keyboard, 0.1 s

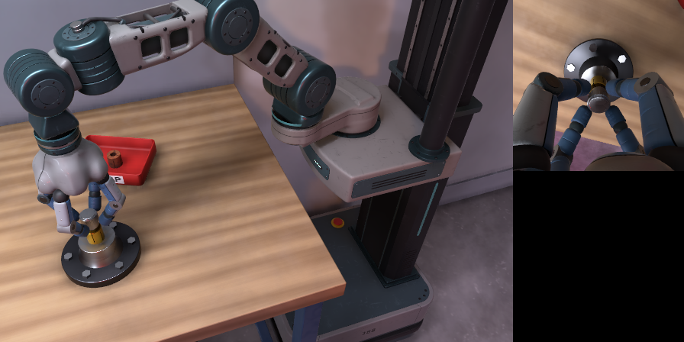R -282 593 524, 0 100 0, 99 0 -11, 35, tips 0 -27 158, 27 0 158, 0 27 158, -27 0 157. Base. Camera 704, 0 68 73, 100 0 0

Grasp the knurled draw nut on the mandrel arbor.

-
